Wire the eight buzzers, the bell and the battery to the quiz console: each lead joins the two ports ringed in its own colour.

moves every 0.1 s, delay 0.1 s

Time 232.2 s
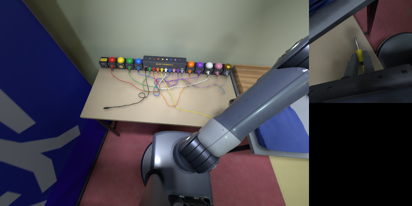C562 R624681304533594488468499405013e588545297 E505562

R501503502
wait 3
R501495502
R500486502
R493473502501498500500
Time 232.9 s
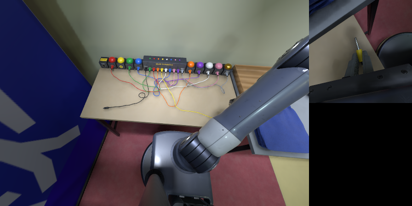C562 R625679304533594489468500405012e586543294 E505562

R484467506500495500500
R469475512500490500500
R457488519500486501500
R451496521500484501500
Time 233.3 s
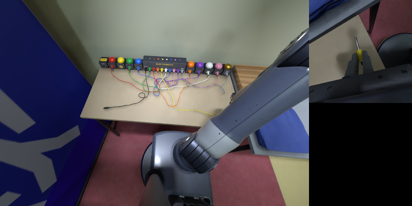C562 R615667308534594493479501402012e572534290 E505562

R450499522500483500500
R448499523500482500500
R447499523500483501500
R447500522500483501500
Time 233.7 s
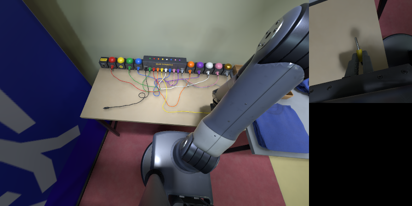C562 R594666318535594502504500400012e558531293 E505562

R448500522500482501500
R447499523501482501500
R447499522501483501500
R446500522500482501500
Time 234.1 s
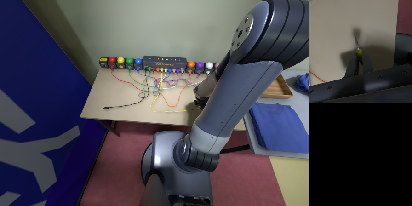C562 R574664326534594510527500404012e549530294 E505562

R446500523500482501500
R447499524500482501500
R446499523500482501500
R446499523500482501500
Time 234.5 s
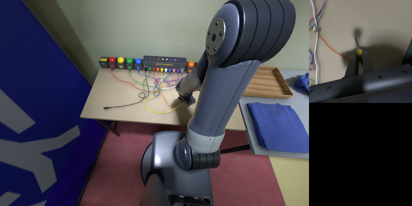C562 R548663337529594519554500416012e534531295 E505562

R446499524500482501500
R446499524500482500500
R445499523500481500500
R446498523500481501500
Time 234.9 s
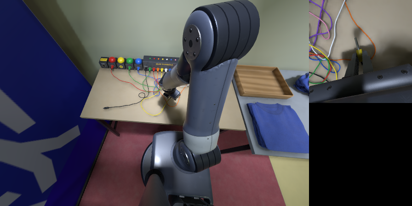C562 R528662346524594525572500431012e527532296 E505562

R446498523500482501500
R448498522500483501500
R452498520500484501500
R465498515501487501500
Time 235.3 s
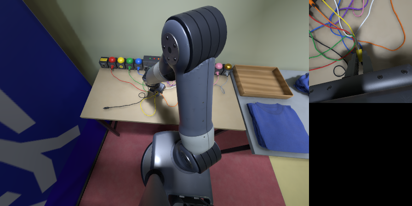C562 R504661356516594530588500453012e517536298 E505562

R477499510501491501500
R489500505
R497501501500499500500
hold
